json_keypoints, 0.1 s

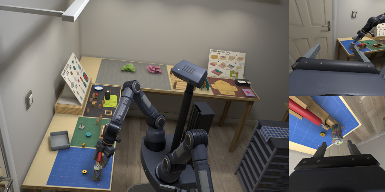R 489 98 122, 36 25 -90, -57 82 0, 70. L 254 475 257, 88 -48 -7, -48 -88 -4, 110. Base. Camera 637 1182 1285, -27 -81 -53, -96 24 12
{"right": {"points": [446.2, 68.2, 230.1, 514.7, 61.8, 122.0, 463.2, 135.1, 122.2]}, "left": {"points": [148.7, 531.6, 265.4, 222.8, 417.6, 254.3, 285.0, 531.6, 259.7]}, "base": [0.0, 0.0, 0.000]}

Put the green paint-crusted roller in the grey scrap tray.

{"right": {"points": [453.2, 76.8, 201.2, 521.6, 70.3, 93.1, 470.0, 143.7, 93.3]}, "left": {"points": [148.8, 531.3, 265.6, 223.0, 417.3, 254.3, 285.2, 531.4, 260.0]}}
